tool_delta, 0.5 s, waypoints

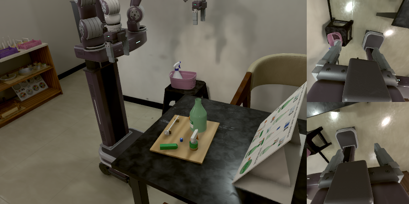R -200 381 1138, 0 100 0, -59 0 -81, 94. L 257 363 1625, 0 100 0, -59 0 -81, 94. Base. Camera 1488, -5 49 87, 100 10 0

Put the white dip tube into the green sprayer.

R503503501500500500500 L503503500500500500500 B566397509
